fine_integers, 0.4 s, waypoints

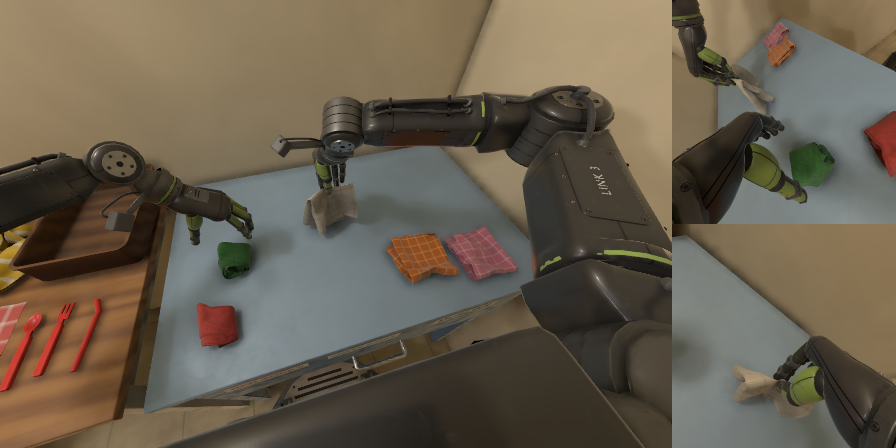R 512 -105 973, -10 -1 -100, 100 1 -10, 0, tips 11 38 124, 22 48 125, 7 51 126, -13 47 122, -28 49 110. L 453 151 938, -1 10 -100, 0 100 10, 96, tips 15 9 124, 21 -102 125, 4 -102 125, -13 -103 121, -28 -102 104. Base. Head -15 52. Camera 98 -19 1370, 59 -16 -79, -26 -97 0
51151,-10458,97258,-21576,-21903,1152,0,1090,3767,12365,2161,4789,12487,703,5142,12586,-1271,4748,12188,-2786,4857,10952,45257,15104,93759,1,-31240,-1502,9577,1519,850,12417,2137,-10229,12495,425,-10224,12500,-1261,-10275,12136,-2813,-10159,10383,0,0,0,-2632,9089

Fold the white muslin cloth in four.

51097,-10465,97311,-21586,-21903,1142,0,2138,7943,9859,1847,2481,11216,488,3797,11869,-1268,4759,12181,-2746,4899,10912,47203,15109,93781,-6,-31260,-1505,9544,1505,835,12404,2132,-10234,12492,430,-10232,12496,-1257,-10294,12132,-2862,-10123,10427,-1854,-1,0,-2646,9090
